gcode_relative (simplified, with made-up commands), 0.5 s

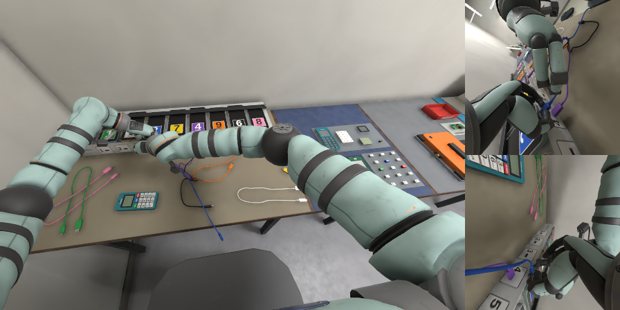R 561 211 851, 72 3 -70, 1 100 5, 17, tips 14 18 90, 14 61 91, 6 36 62. L 603 217 824, 14 -9 -99, 2 100 -9, 3, tips 16 -28 90, 16 -48 91, 5 -38 53. Base. Head -9 46. Camera 153 -10 1329, 57 -10 -82, -15 -99 3

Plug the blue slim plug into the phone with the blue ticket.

T1 G91 G1 X9.0 Y4.8 Z-8.4 A0.0 B0.0 C0.0 S13.9
T1 M100 (thumb) 0.0 3.6 -0.5
T1 M100 (index) -0.2 -5.2 0.0
T2 G91 G1 X0.3 Y-0.2 Z-0.7 A0.0 B0.0 C0.0 S0.0
T2 M100 (thumb) 0.8 -5.4 -2.9
T2 M100 (index) 1.2 4.3 -3.6
